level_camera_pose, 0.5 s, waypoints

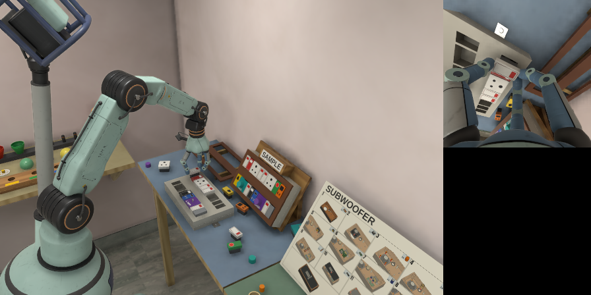R -109 857 1292, 0 100 0, 87 -1 48, 31, tips 0 -50 147, 8 6 147, -8 6 147. Base. Camera 1735, -1 51 86, 100 2 0
R473714573500600500587499548031t500500500i500500500m500500500 B500500500

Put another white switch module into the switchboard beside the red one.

R473716573500600500587499548016t500515498i492491494m507491494
